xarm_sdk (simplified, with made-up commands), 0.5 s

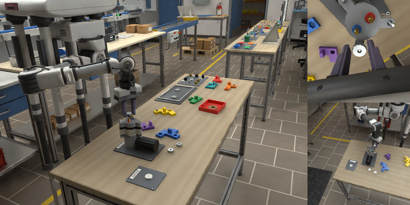R 545 -66 145, -1 -1 -100, -27 -96 1, 31. Base. Camera 1315 -788 628, -60 70 -39, 76 64 -4
arm.set_servo_cartesian([545.3, -66.3, 144.6, 179.6, 0.3, -15.7])
arm.set_gripper_position(242)
base.move(0.0, 0.0, 0.0)

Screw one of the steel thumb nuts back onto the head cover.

arm.set_servo_cartesian([544.8, -66.8, 144.5, 179.4, 0.1, -27.1])
arm.set_gripper_position(157)
base.move(0.0, -0.1, 0.0)
